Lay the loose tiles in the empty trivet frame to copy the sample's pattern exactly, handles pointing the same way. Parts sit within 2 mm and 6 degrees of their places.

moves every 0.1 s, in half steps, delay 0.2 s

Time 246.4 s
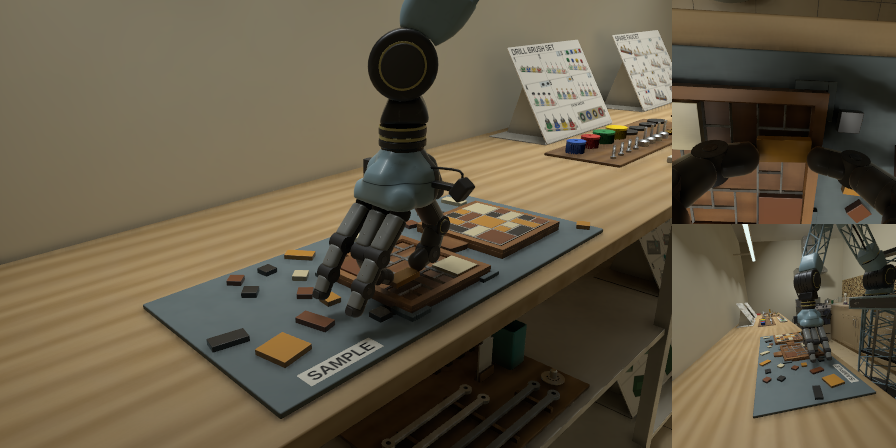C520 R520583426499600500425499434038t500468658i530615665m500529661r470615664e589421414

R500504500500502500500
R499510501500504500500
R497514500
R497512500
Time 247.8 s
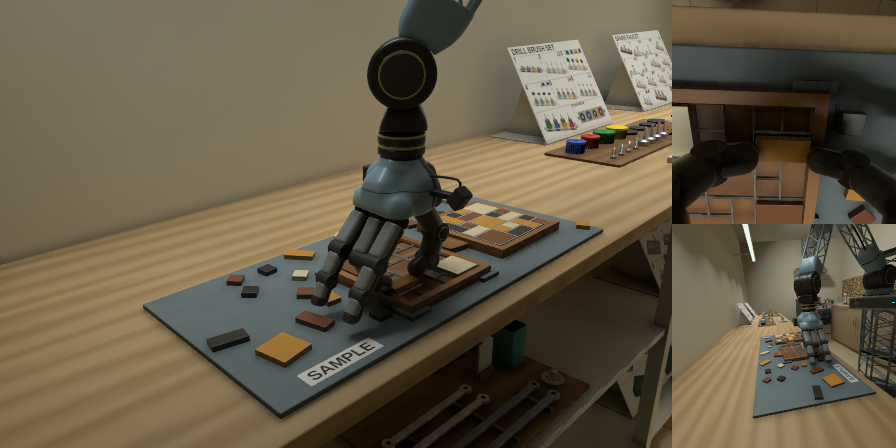C520 R519585426499600499424499435038t500467658i530615665m500529660r470615664e588422414

R457466503500520500500t500496500i500504497m500505500r500504498
R430476506501530499500t500497500i500506495r500506496
R413488508500534500500i500507494r500506495
R403496509500536500500i500506495r500504496
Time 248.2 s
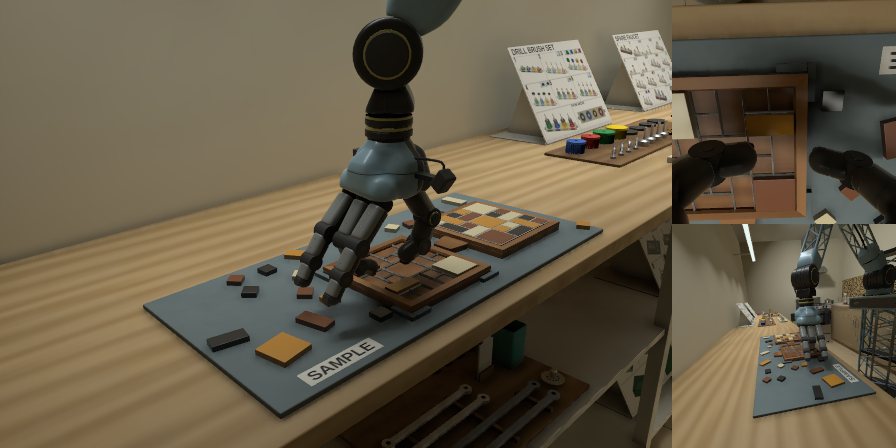C520 R511579426499600500416499445045t500464658i530618662m500533660r470620661e586422411

R403500509500538500500r500504497
R403500509500536500500
R403500509500536500500i500501499
R403500511501536501500
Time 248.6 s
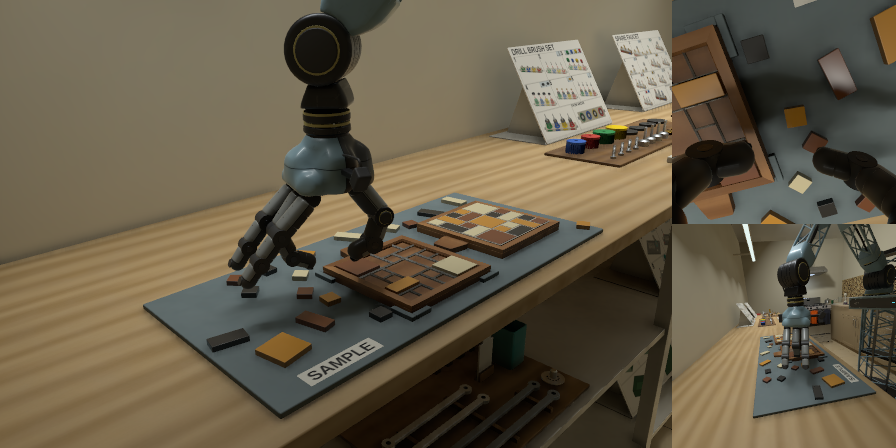C520 R491578428500600499405500469047t500464658i530624657m500534660r470625657e575432408

R405502507501536501500
R417508507501532501500
R433514506500528503500
R457516506500522503500
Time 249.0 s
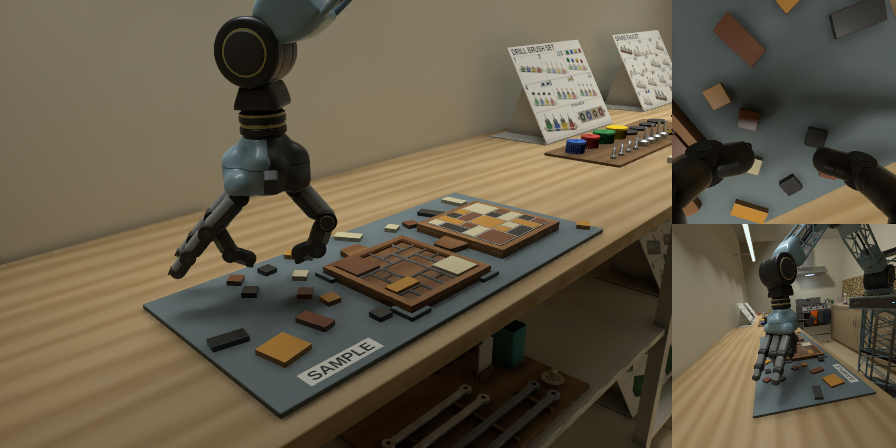C520 R472579430501600500400501494047t500464658i530625657m500534660r470625657e565444405

R479516503501516501500
R493512501
hold
hold
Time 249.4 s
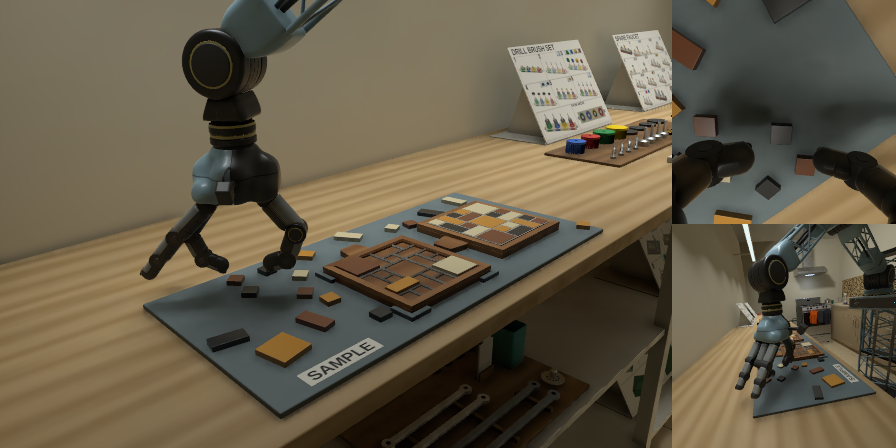C520 R466582430500600500400500506047t500464658i530625657m500534660r470625657e560451404

R500498500
R500500500t500501500m500498500
R503508500t500504500m500494500
R506516500t500508500m500491500
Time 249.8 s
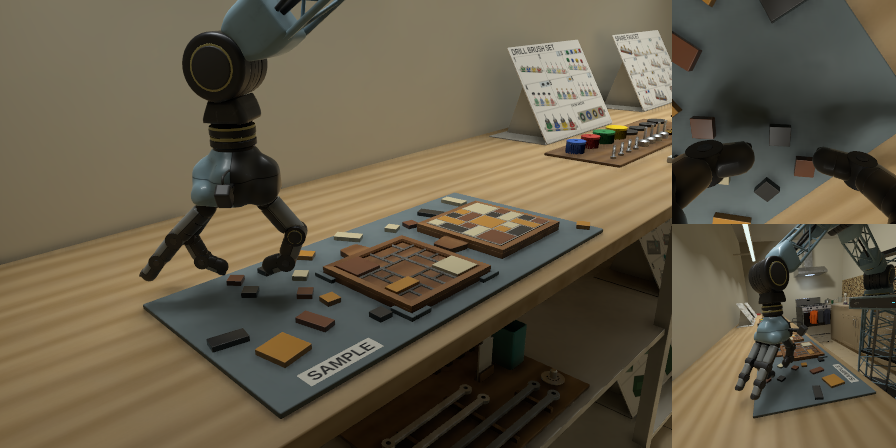C520 R466582430500600500400500506047t500464658i530625657m500534660r470625657e560450404

R504522499t500510500m500490500
R501522501t500506500m500495500
R501520501t500504500m500496500
R501516501t500502500
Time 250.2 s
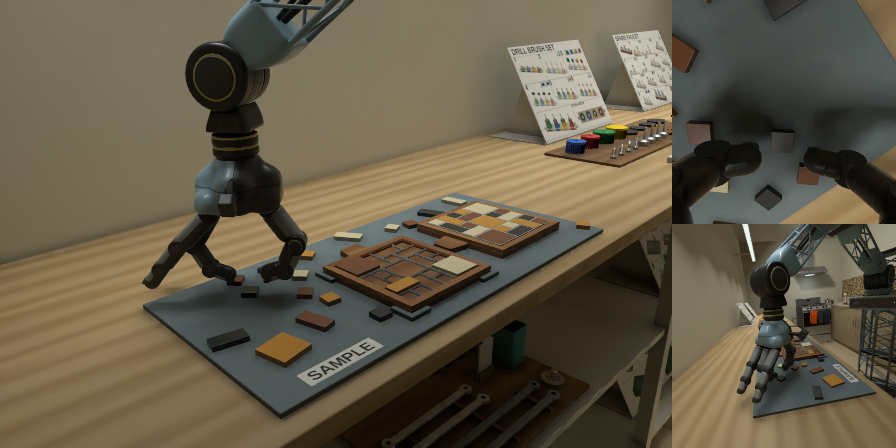C520 R467586430500600500400500506029t500472658i530625657m500524660r470625657e560452404

R501512499t500503500
Rt500499499
R500502500t500500499i500497503m500497499r500498501
Rt500501499i500500501m500499500r500500499
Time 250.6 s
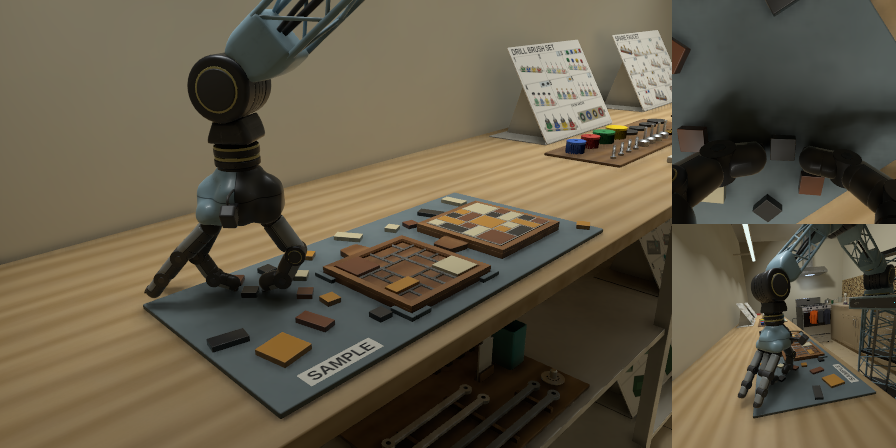C520 R467589431500600500400500506025t500474659i530625657m500523660r470625657e559453405

Rm500498499r500500499
Rt500502500i500501499m500501500r500502498
Rm500498500
R500500500t500505500m500496500r500501500
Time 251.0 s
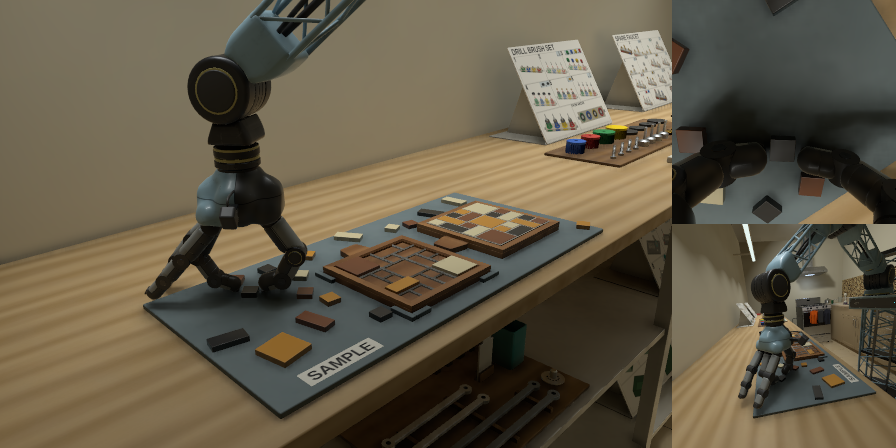C520 R467589431500600500400500506023t500474658i530623658m500521660r470624657e559454405

Rt500505500
Rt500505500m500495500
R500500500t500504500m500495500
Rt500504500
Rt500500499i500501499m500498499r500499501
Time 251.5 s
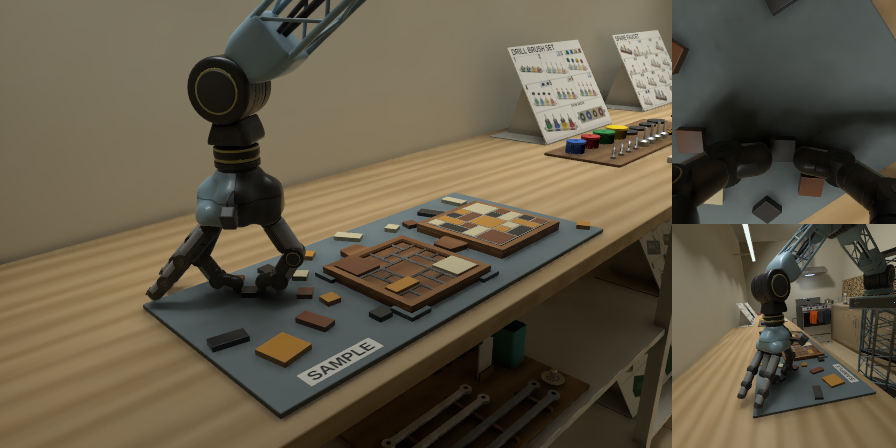C520 R467589431500600500400500506014t500479658i530623659m500517661r470625657e559454405

Ri500499501r500497503
Ri500498501r500496503
Rt500502499i500498501m500497499r500496503
R500498500
R500486500i500496503r500495504
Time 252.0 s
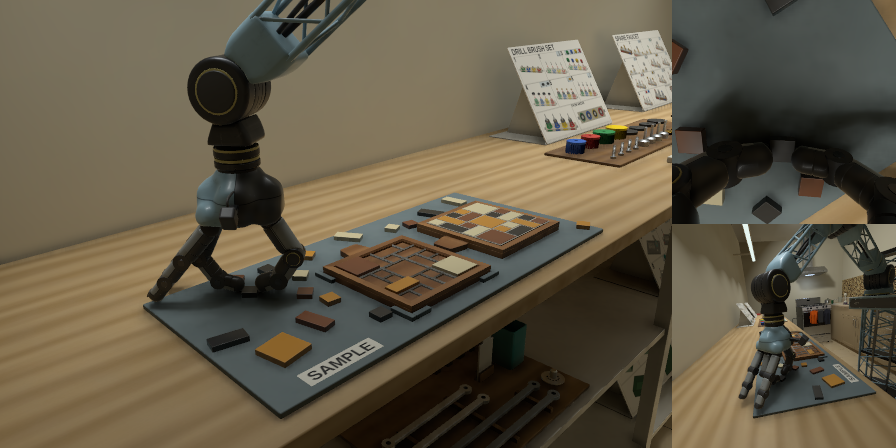C520 R467589431500600500400500506014t500478658i530620661m500516660r470621660e559454405

R503472500500502500500
R515454505500510500500
R535446512500518500500
R564454524500524500500
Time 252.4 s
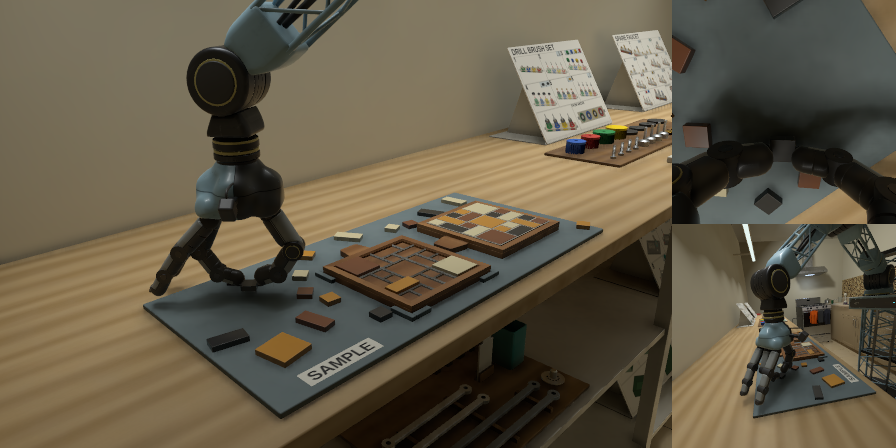C520 R468584431500600500400500509014t500479658i530617663m500516661r470616664e561450404

R589472531500530500500
R603488537499532499500
R605494540499532499500
R607498539499532499500
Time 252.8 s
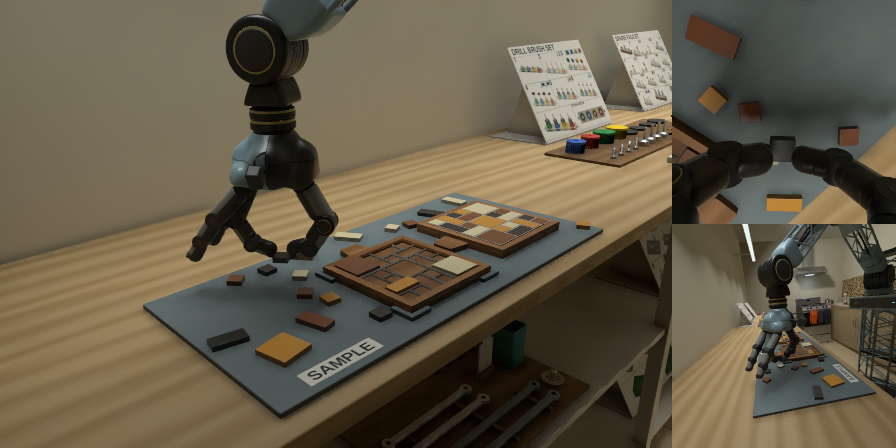C520 R484577437499600500404499528014t500479658i530616664m500516661r470616664e570436405

R605500537499534499500
R606500537500532497500
R605500537500532497500
R607500539501532499500
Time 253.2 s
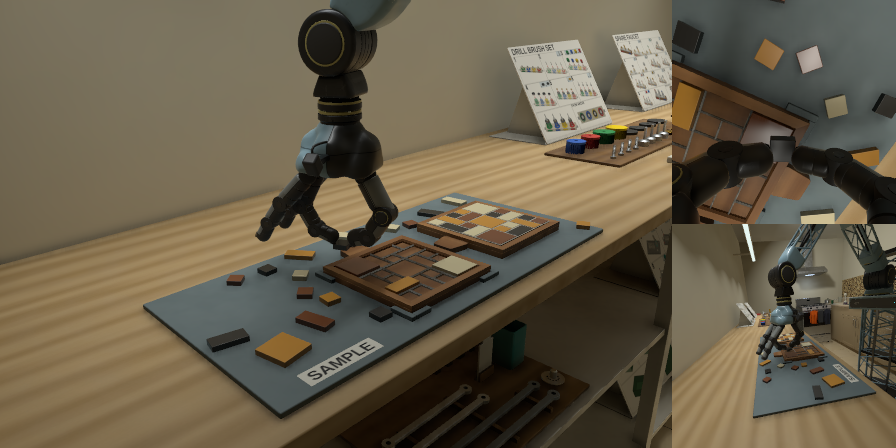C520 R505577444499600500413499550014t500479658i530616664m500516661r470616664e579426407

R603502537500532500500
R590512532499530499500
R571520525499526499500
R543526515500518497500
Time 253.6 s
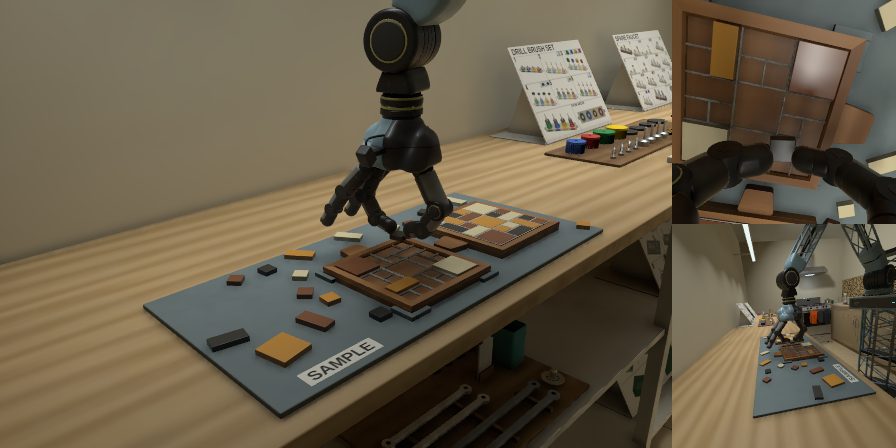C520 R526578452499600500427499568014t500479658i530616664m500516661r470616664e588420409

R521524508500512497500
hold
R500506500500502500500
hold
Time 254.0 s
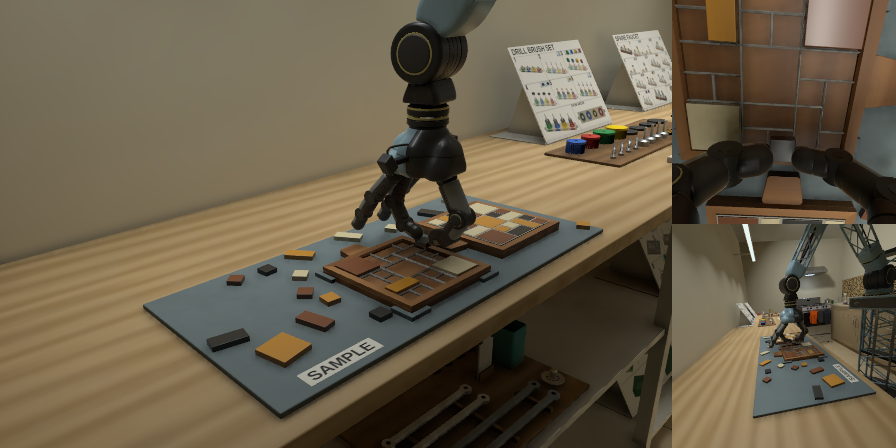C520 R532583454500600500434500575014t500479658i530616664m500516661r470616664e587421411

hold
R503502500
R506504500
R506506500
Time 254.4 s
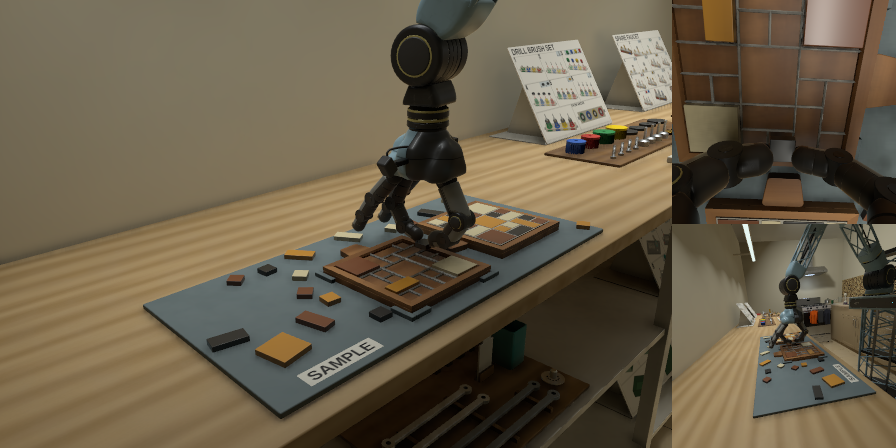C520 R532583454500600500434500575014t500479658i530616664m500516661r470616664e587421411

R503510500
R500512500
R500514500
R500510500
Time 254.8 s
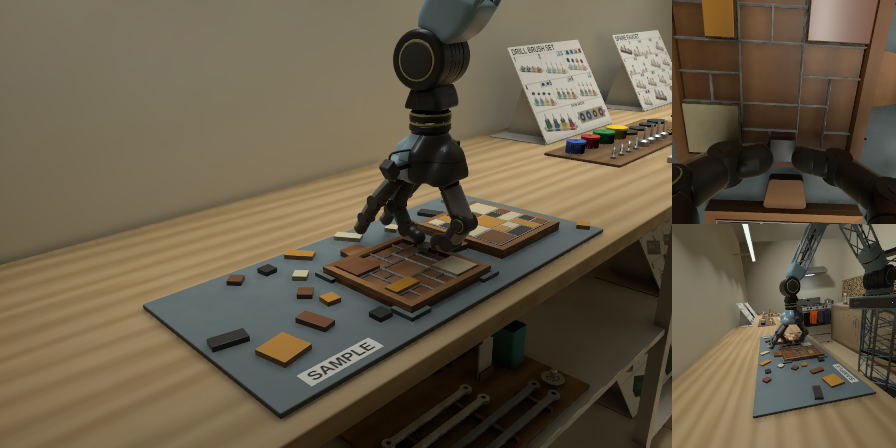C520 R533585454500600500434500575014t500479658i530616664m500516661r470616664e587422411

hold
hold
R500500500
hold
hold
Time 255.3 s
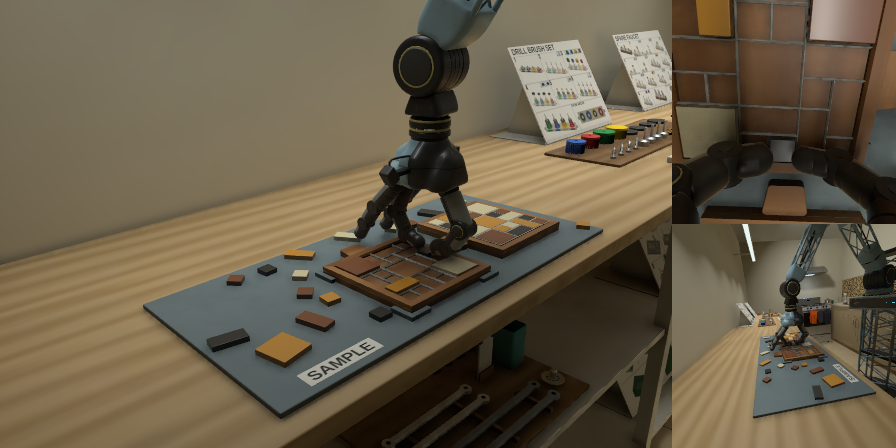C520 R533586454500600500434500575014t500479658i530616664m500516661r470616664e586423412

Rt500501500
R501496499m500499500
R501486499t500499500m500501500
R504474502500502500500
R521466508500512500500t500498500m500502500
R542464517500522500500t500496500i500503497m500505500r500504497
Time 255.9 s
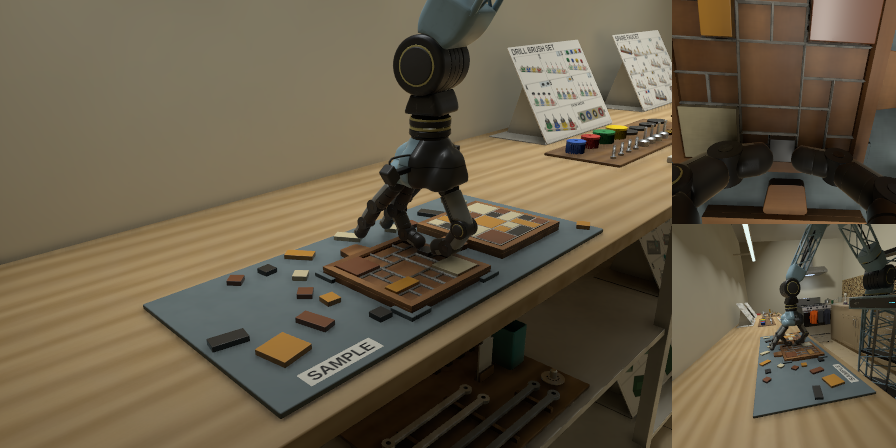C520 R533584454500600500434500575014t500479658i530616664m500516661r470616664e587421411

R568474528500532500500i500506495r500506495
R586484536500538500500t500498499i500507495r500507494
R596496538500540500500i500505496m500502499r500505495
R597498540500540500500i500503498r500504497
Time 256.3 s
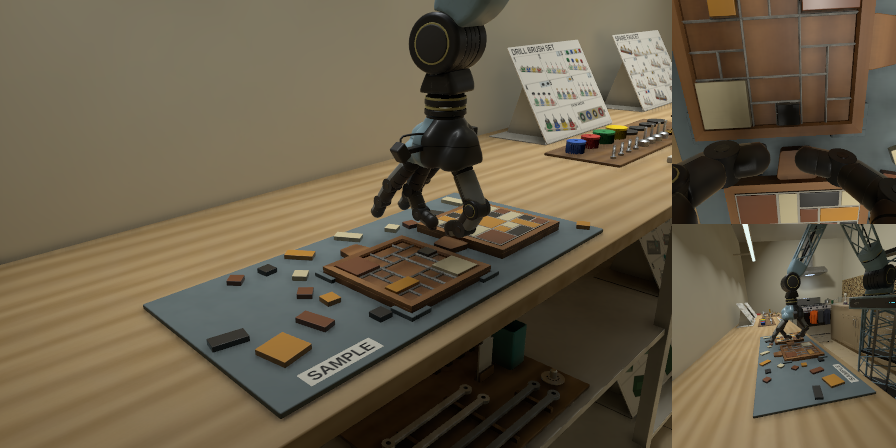C520 R543578458500600501448499585022t500475658i530620661m500521661r470620661e594415411

R597500540500540500500
R597500540499542499500i500504496
R597500537499542499500i500502498
R596500538500540500500
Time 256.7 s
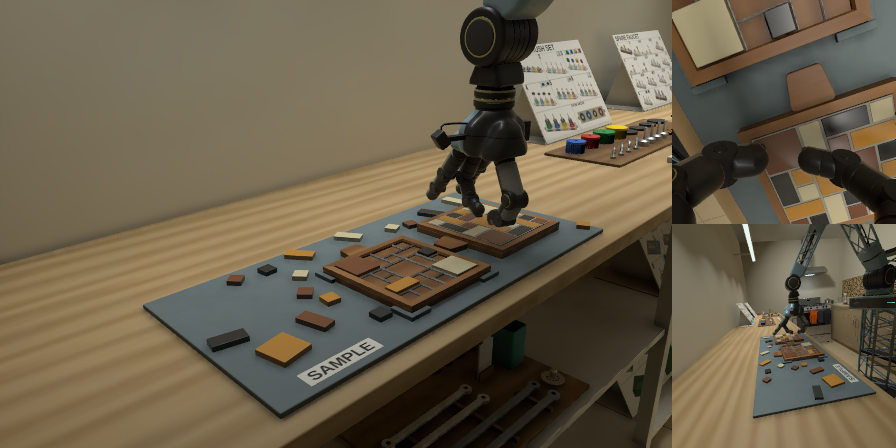C520 R563578466499600501475499597023t500475657i530623659m500522660r470625657e602412414

R596500538500540500500i500503497
R597500540500540500500
R597500540499540499500
R594502537499540499500
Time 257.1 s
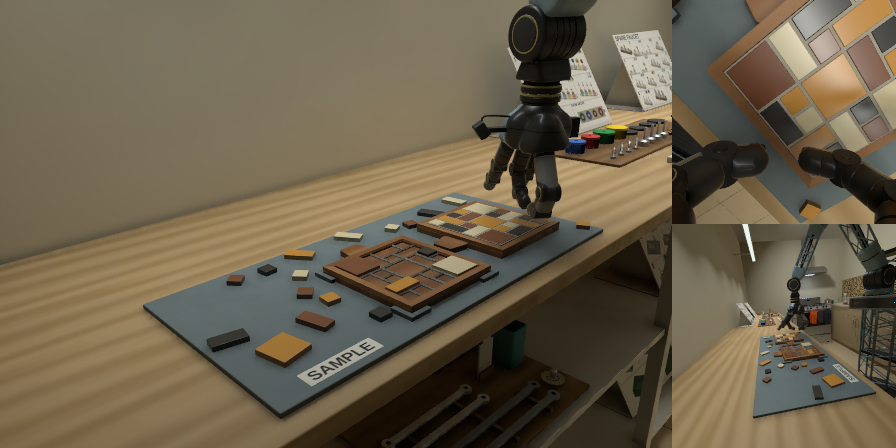C520 R583578474499600500504500600023t500475657i530622659m500522660r470625657e609410419

R583508533501536499500
R566512527501530499500
R543516518501524499500
R524518508500518500500
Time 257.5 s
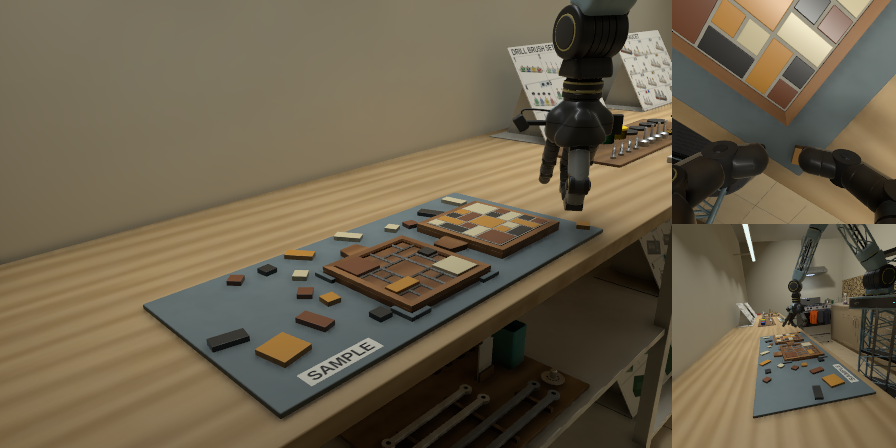C520 R601579482499600501531500595023t500475657i530622659m500522660r470625657e614410424

R508512503
hold
hold
hold
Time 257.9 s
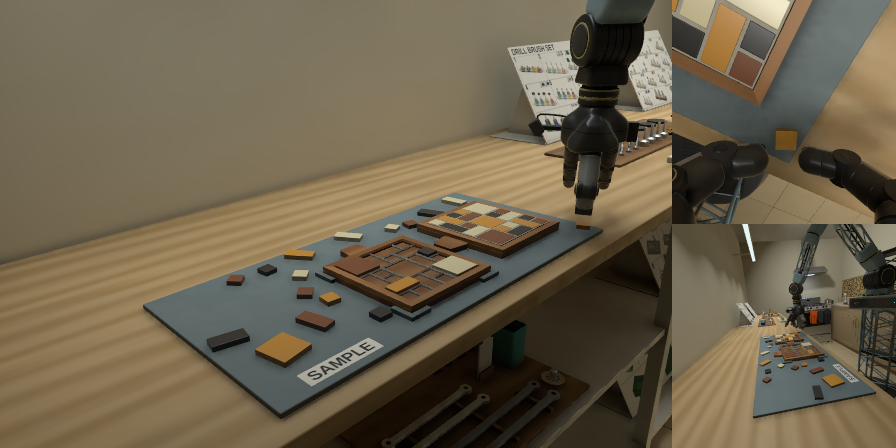C520 R605582484499600500541500591023t500475657i530622659m500522660r470625657e615412427

R503502500
R506508500
R506516500
R504524499
R501526499
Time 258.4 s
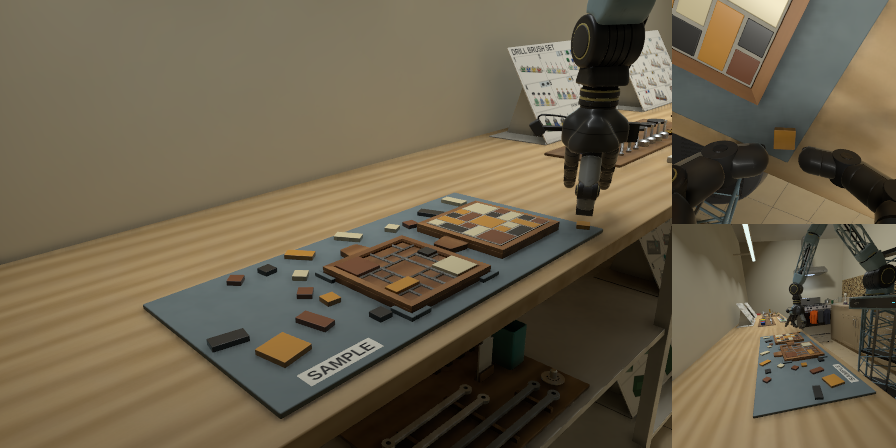C520 R606583484500600501540500591023t500475657i530622659m500522660r470625657e615412428

R501526499
R499516501
R500508500
R500502500
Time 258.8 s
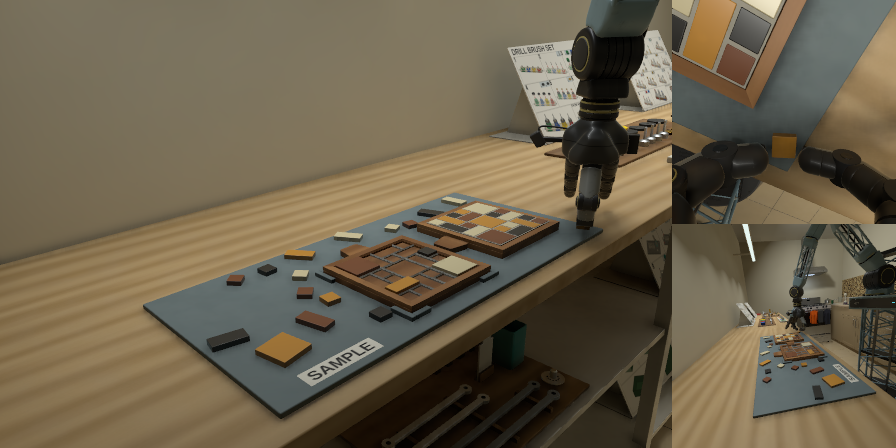C520 R607588484500600500540500591023t500475657i530622659m500522660r470625657e614415432

hold
hold
hold
Rt500503500i500502498m500497500
Rt500505500m500495500
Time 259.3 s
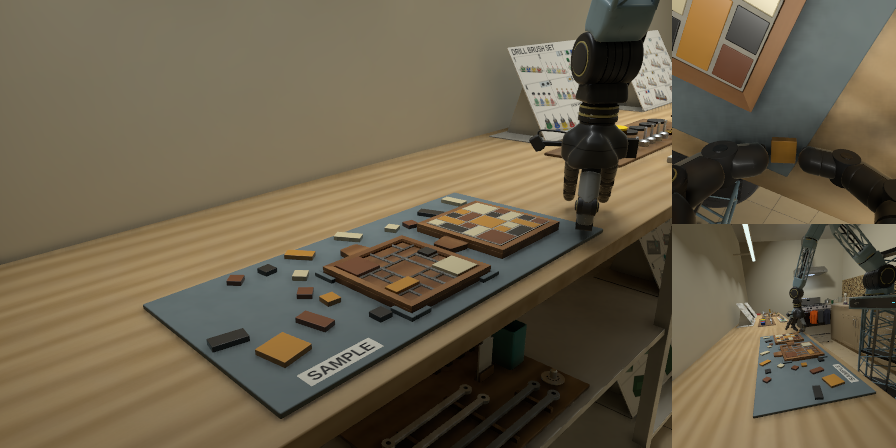C520 R606588484500600501540500592023t500475657i530622659m500522660r470625657e614415432

hold
Rt500504500m500495500
Rm500495500
Rt500498500m500499500
Rt500499500i500502499m500498499r500498501
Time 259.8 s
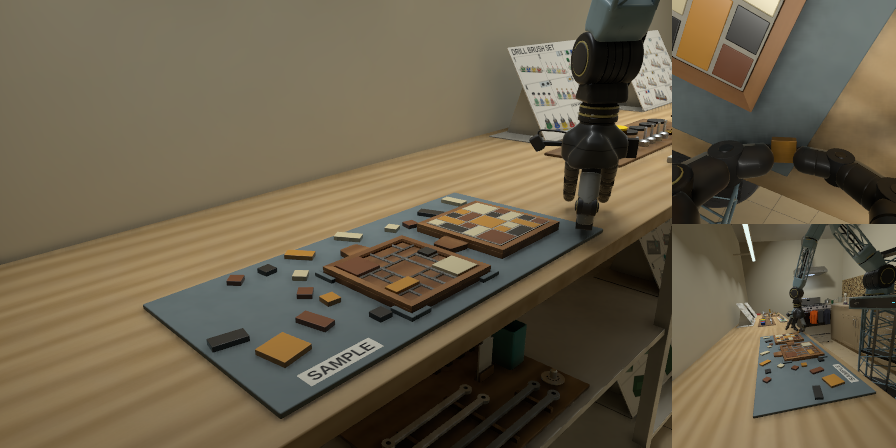C520 R606588484500600501540500591014t500479658i530621660m500517661r470625657e614415432

Ri500500499r500497503
Rt500501500i500499501m500498499r500497503
Ri500496503m500498499
R500494500i500495504r500500499
R500484500i500497503r500499500
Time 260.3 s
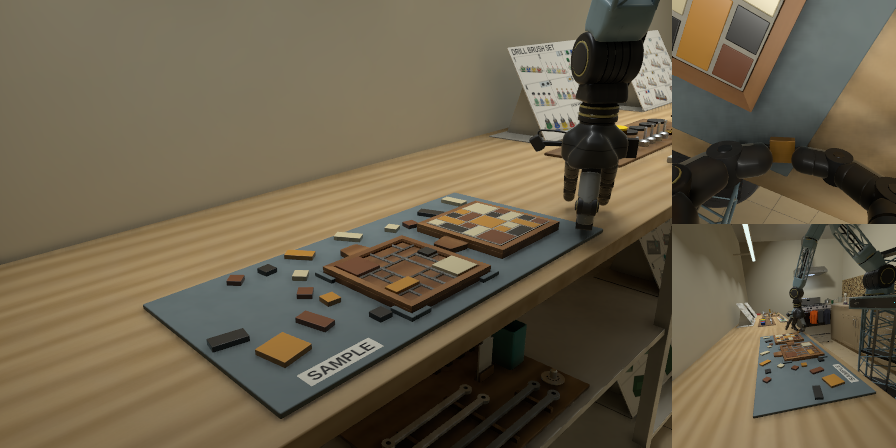C520 R606588484500600501540500592014t500478658i530622660m500516660r470620661e614415432

R495468497500496497500i500497502r500498501
R486454494500486497500t500502499r500496503
R466450482500476500500i500499501
R444460470500468500500
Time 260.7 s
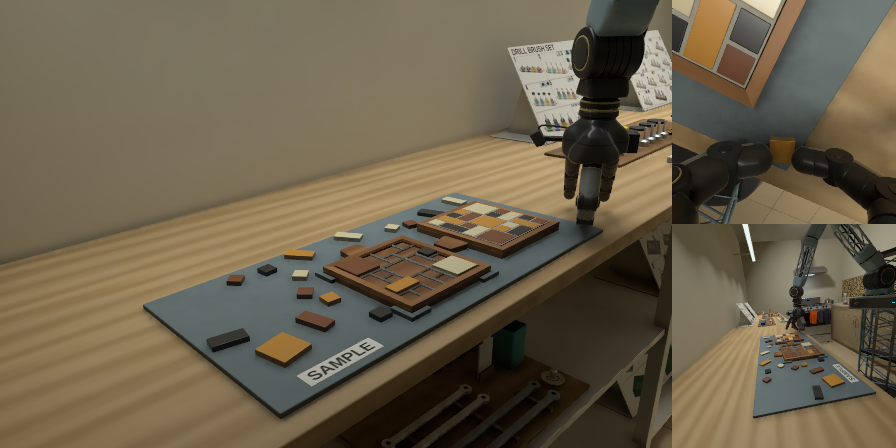C520 R606584483500600501538499592014t500479658i530617664m500516660r470619662e614412427

R423476461500464500500
R412492458500464500500i500500499
R415498458500464500500i500502498
R416500460500464500500i500501499
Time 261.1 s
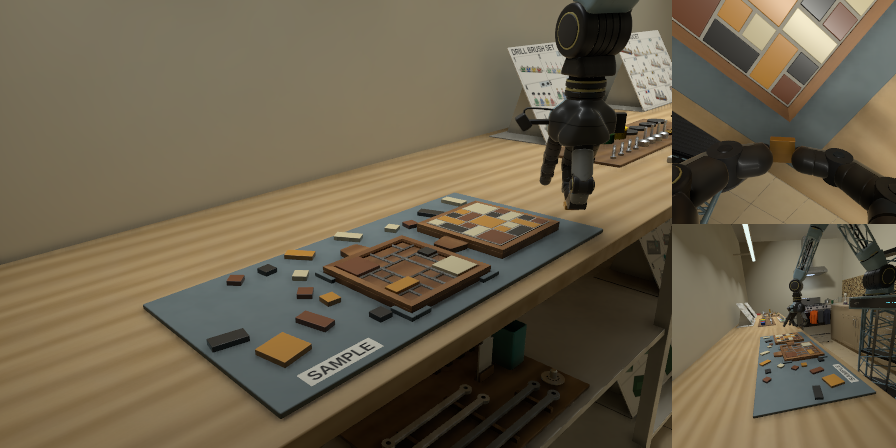C520 R593577477500600501516499599014t500479658i530617664m500516660r470615664e611409419

R415500458500464500500i500499501
R415500458499464501500
R413500457499464501500
R415500458500466500500
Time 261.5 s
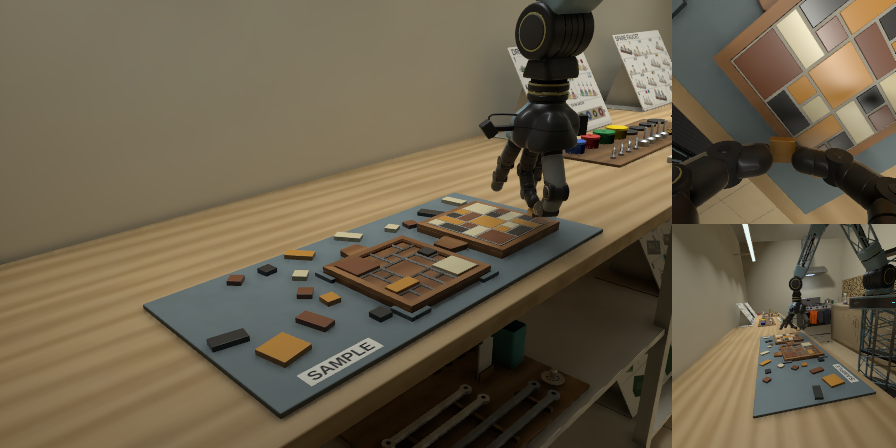C520 R576577468500600501491499600014t500479658i530617663m500516660r470615664e605410414

R415500455500466500500
R415500458500464500500
R416500460499464501500
R415502458499464501500
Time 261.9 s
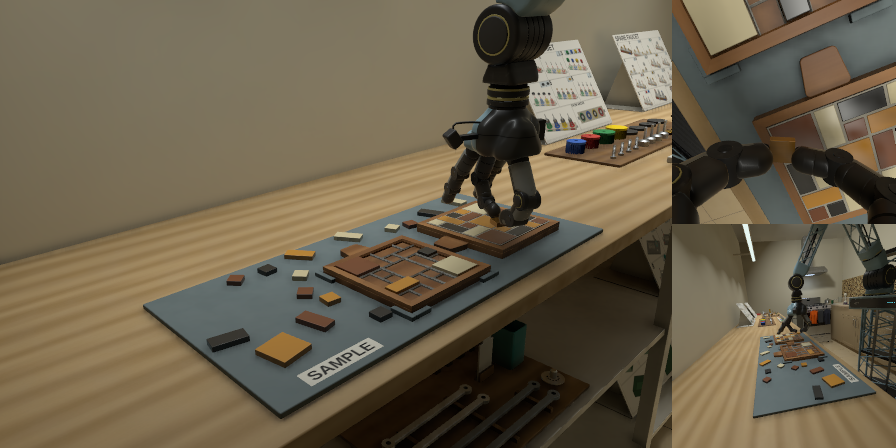C520 R558577460500600501466499594014t500479658i530616665m500516660r470615664e598412409

R423510462501466501500
R437518468501470501500
R456522478499476501500
R477524489499482501500
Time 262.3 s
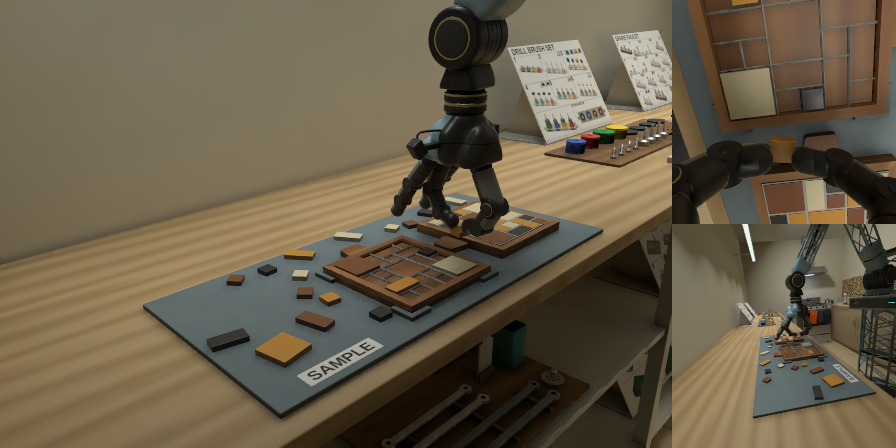C520 R542578451500600501443499582014t500479658i530615665m500516660r470615664e592415407

R492518497
R499508499501496501500
hold
R500500500500498500500
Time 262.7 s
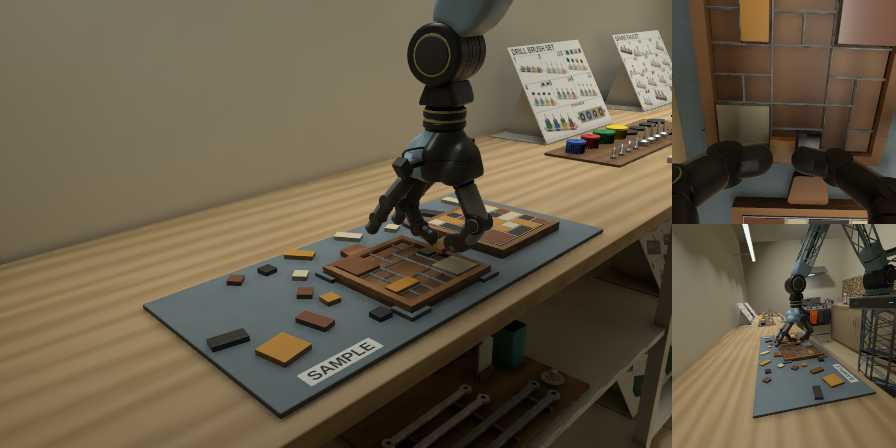C520 R537583449500600500435499576014t500479658i530615665m500516660r470615664e589418408

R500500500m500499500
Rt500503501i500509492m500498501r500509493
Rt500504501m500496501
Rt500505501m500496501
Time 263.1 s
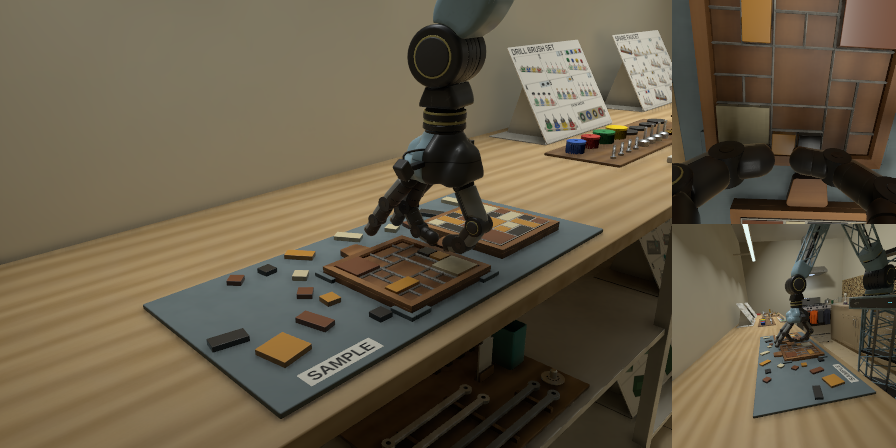C520 R537583449500600501434499575011t500480657i530616664m500514659r470615664e589418408

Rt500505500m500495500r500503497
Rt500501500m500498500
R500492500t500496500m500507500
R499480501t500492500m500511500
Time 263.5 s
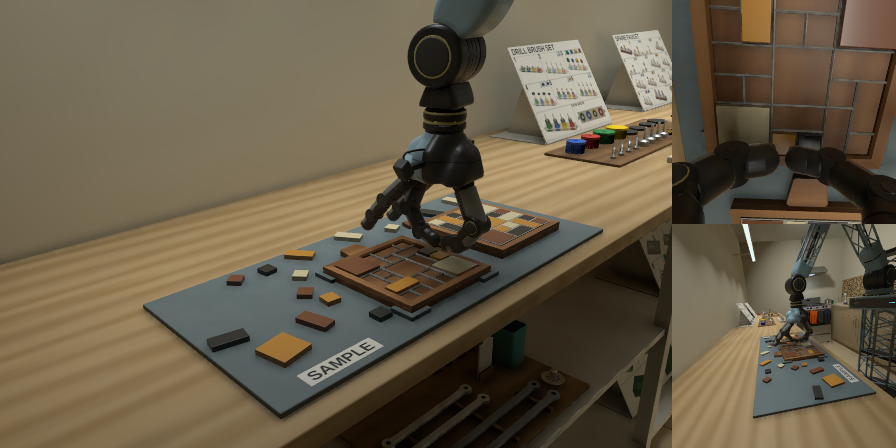C520 R537583449500600501434499575001t500485658i530624657m500510660r470624658e590418408

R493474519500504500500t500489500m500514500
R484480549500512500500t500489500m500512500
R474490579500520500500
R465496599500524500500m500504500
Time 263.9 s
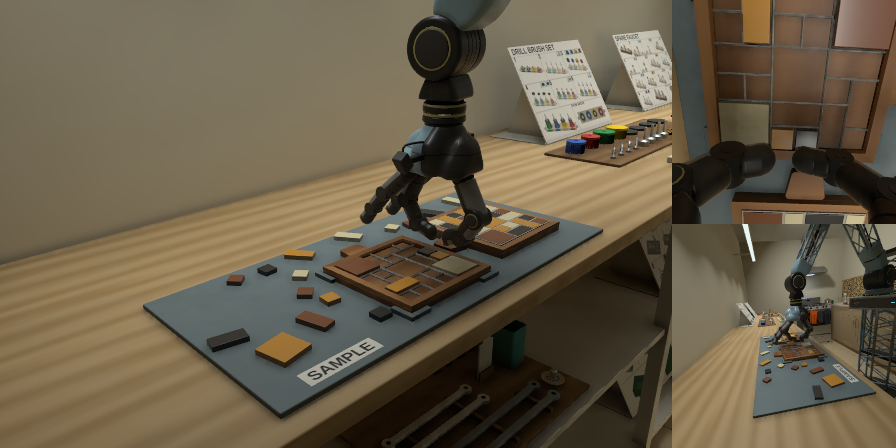C520 R536579451500600501436499576020t500477658i530624657m500521660r470624657e591417409

R461498607500528500500t500498500
R460500608500528500500
R465506599501526501500
R471510585501524501500
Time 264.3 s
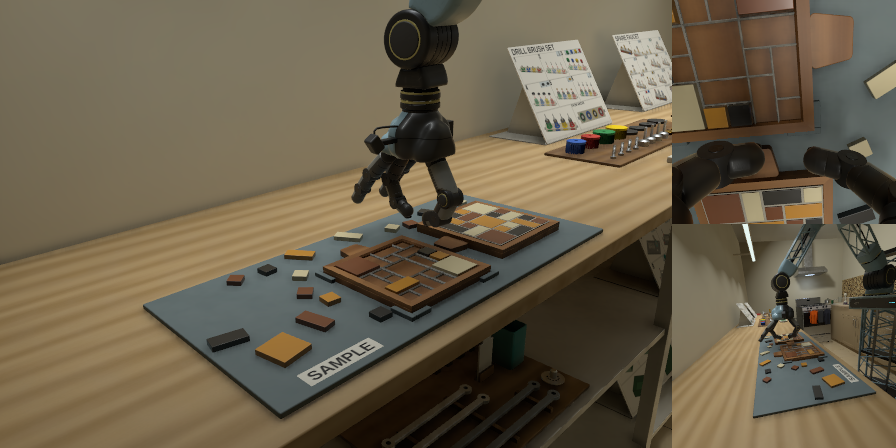C520 R529578471500600500450500587031t500472658i530624657m500526660r470624657e586426417

R479514561501520501500
R487518536501514501500
R494516514
R498506504501502501500
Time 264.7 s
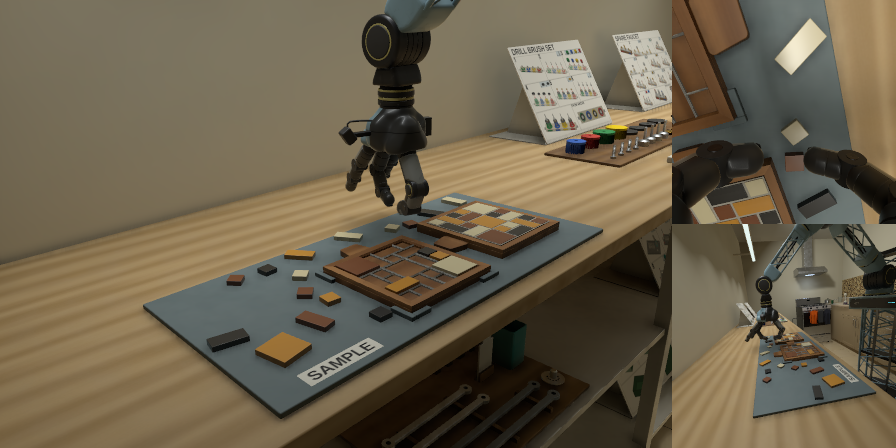C520 R523580487500600500465500594032t500471658i530624657m500526660r470625657e582435423

hold
R501500499
hold
R500510497
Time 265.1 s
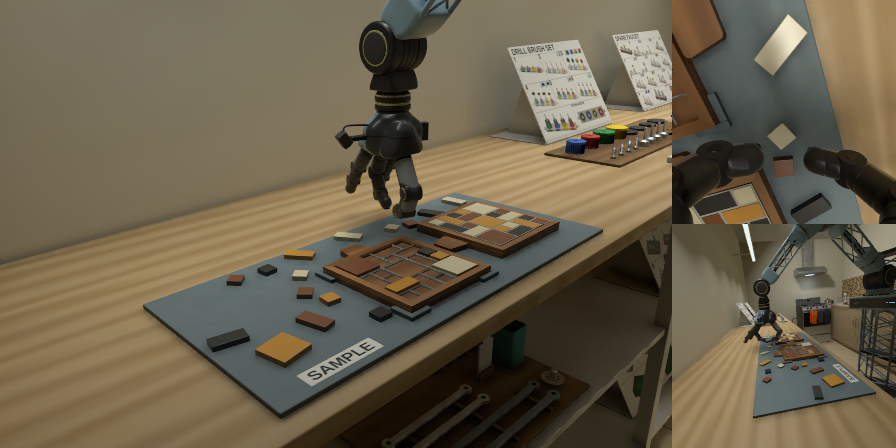C520 R523582488500600500467500594032t500471658i530624657m500526660r470625657e581435424

R501524499
R501534499
R500532500
R500520500
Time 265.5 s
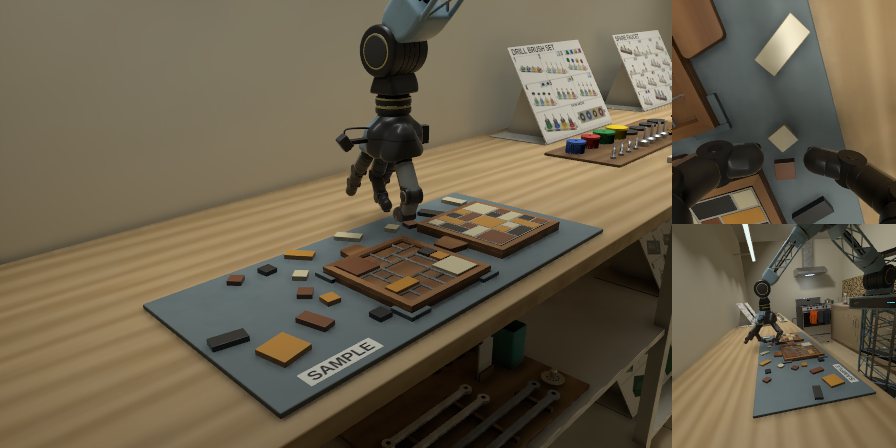C520 R523585488500600500466500594032t500471658i530624657m500526660r470625657e580437425

R501510499
hold
R500502500
hold
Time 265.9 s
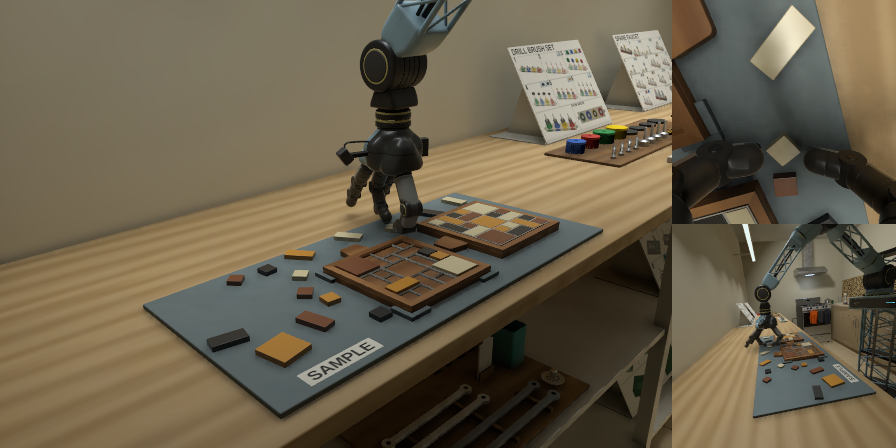C520 R523589488500600500466500594032t500471658i530624657m500526660r470625657e579439425

hold
Rt500502500
Rt500505500m500496500
R500498500t500506500m500495500
Rm500495500
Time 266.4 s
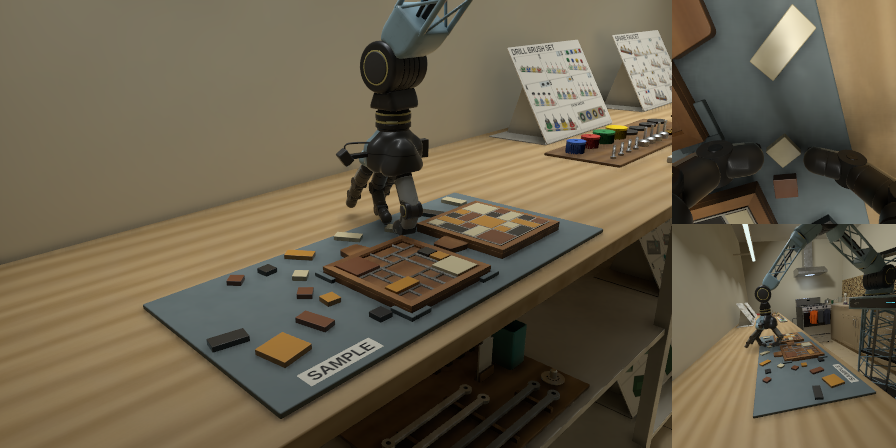C520 R523589488500600500466499594031t500472658i530624657m500526660r470625657e579439426

Rt500503500m500495500
Rt500498500m500499500
Rt500499499i500498502m500498499r500497503
Ri500497503r500496504
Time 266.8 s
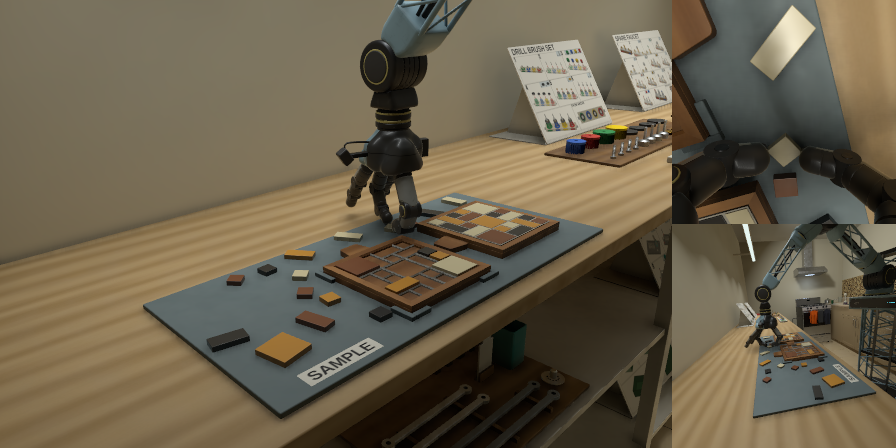C520 R523589488500600501466499594023t500476658i530624657m500522661r470625657e579439425

Rt500501499i500496504m500497499r500495505
R501490499i500495504r500494505
R501478499i500494505r500497502
R502460490500508500500r500499500
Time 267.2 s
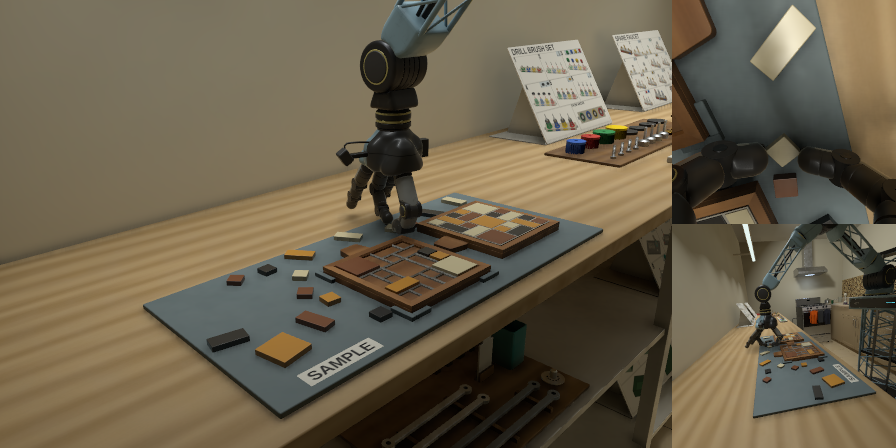C520 R523588488500600500466499594023t500475658i530621660m500521660r470620661e580439425

R503446473500518500500r500498501
R502448442500528500500i500498501
R505466410500536500500
R506494401500538500500
